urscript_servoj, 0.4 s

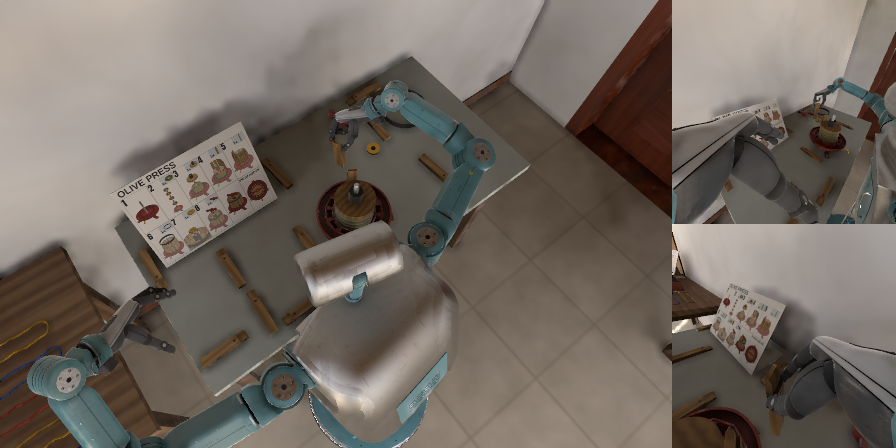R joints 106 81 -72 99 119 -67 12, 526 -337 980, -14 51 -85, 96 28 0, 13, tips 15 27 125, 15 65 126, 7 45 63. L joints 122 81 -55 95 146 -99 24, 362 324 1165, -41 -58 -70, -82 57 0, 96, tips 15 12 123, 21 -106 124, 4 -106 125. Torso joints 148. Base. Camera -36 246 2107, 30 -31 -90, -70 -71 1
servoj([1.8498, 1.4153, -1.2491, 1.7280, 2.0686, -1.1706, 0.2092]) # right
rq_move(220) # right
set_thumb([0.015, 0.027, 0.125]) # right
set_index([0.015, 0.065, 0.126]) # right
set_middle([0.007, 0.045, 0.063]) # right
servoj([2.1244, 1.4200, -0.9598, 1.6559, 2.5403, -1.7249, 0.4224]) # left
rq_move(0) # left
set_thumb([0.015, 0.012, 0.123]) # left
set_index([0.021, -0.106, 0.124]) # left
set_middle([0.004, -0.106, 0.125]) # left
set_torso([0.148])
set_base([0.000, 0.000, 0.0000])

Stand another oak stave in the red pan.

servoj([1.7457, 1.6518, -1.2584, 1.7363, 2.3811, -1.2507, -0.0960]) # right
rq_move(255) # right
set_thumb([0.016, 0.036, 0.123]) # right
set_index([0.016, 0.056, 0.123]) # right
servoj([2.1245, 1.4195, -0.9599, 1.6551, 2.5398, -1.7260, 0.4219]) # left
